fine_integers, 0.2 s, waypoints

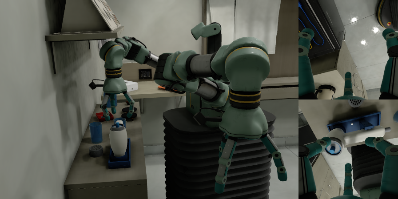R 466 64 192, 0 0 -100, -80 -60 0, 79, tips 0 -48 146, 41 24 146, -41 24 147. L 268 637 222, 0 0 -100, 0 -100 0, 142, tips 0 82 147, 71 -41 147, -71 -41 147. Base. Camera 579 1129 545, -22 -94 -27, -97 24 -4
46554,6360,19195,-28121,13978,9,7921,0,-4793,14633,4093,2378,14627,-4116,2379,14654,26811,63688,22163,31392,1,-31,14210,0,8201,14657,7110,-4103,14653,-7109,-4104,14653,0,0,0

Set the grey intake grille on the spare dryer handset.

46766,3728,19274,-29440,10966,22,7980,0,-4816,14633,4141,2395,14628,-4154,2412,14656,26816,63676,22171,31409,1,-31,14210,0,8201,14657,7110,-4103,14653,-7109,-4104,14653,-13,-4,3
